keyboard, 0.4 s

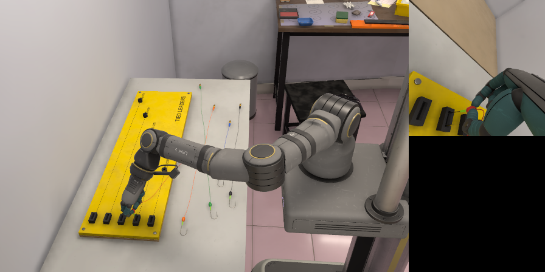R -235 860 745, -19 98 11, -52 -1 -86, 1, tips 14 27 90, 16 44 92, 6 37 54. Base. Camera 935, -3 63 78, 100 4 0

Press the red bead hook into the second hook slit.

> r6 s2 x1 thumb -3 -13 8 index -3 12 10
